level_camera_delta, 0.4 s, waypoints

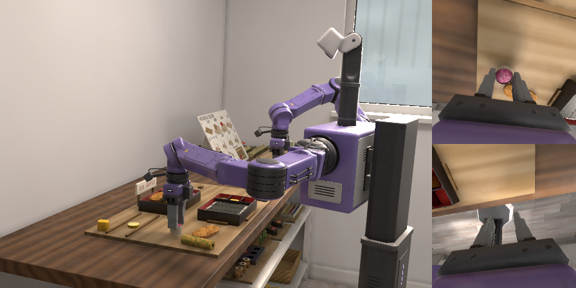R 251 408 1877, 0 100 0, 34 0 94, 42. L -99 481 1425, 0 100 0, 34 0 94, 38. Base. Camera 542, 1 17 99, 100 -4 0

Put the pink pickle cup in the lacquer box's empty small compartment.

R500500500500499500500 L569449591500500500499 B500500500
